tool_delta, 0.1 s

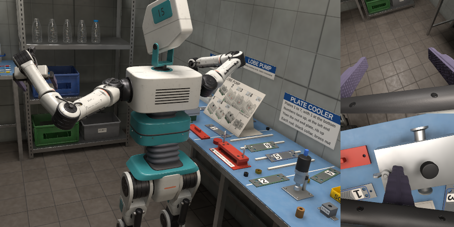R 184 707 2060, -1 100 0, -11 0 99, 0. L -556 500 1498, -5 66 75, 98 -10 16, 128. Base. Camera 833, 3 36 93, 100 -9 0

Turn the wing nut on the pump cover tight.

R473501501500500483501 L500500500 B500500500
